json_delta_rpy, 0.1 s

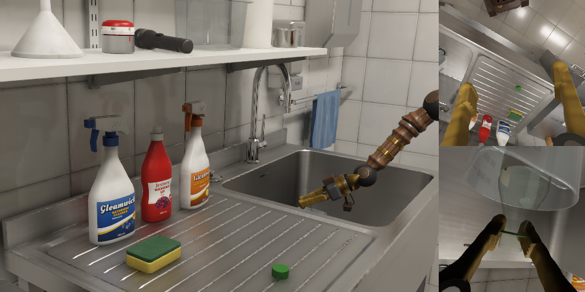R 488 -654 804, 79 -33 -52, 38 92 0, 18. L 434 -8 1337, 0 0 -100, 0 100 0, 100. Camera 1030 750 1357, -18 -95 -25, -98 17 3

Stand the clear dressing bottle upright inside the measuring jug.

{"right": {"grip": 0.00}}
